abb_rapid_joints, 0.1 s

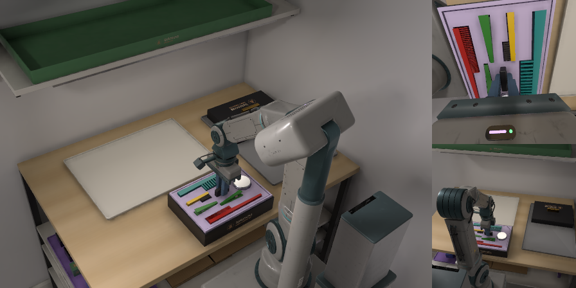R joints 20 -6 20 137 3 48 89, 347 9 78, 0 0 -100, 100 -1 0, 13. Torso joints 355. Base. Camera -473 721 1145, 60 -49 -63, -61 -79 4
MoveAbsJ [19.8,-5.8,20.3,137.4,2.7,48.0,89.0], vmax, fine, tool0;
g_MoveTo 13.2;
Set_torso [355.3];
Set_base [0.0,0.0,0.0];

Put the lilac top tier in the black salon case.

MoveAbsJ [19.8,-5.9,20.3,137.6,2.8,48.0,88.9], vmax, fine, tool0;
g_MoveTo 28.2;
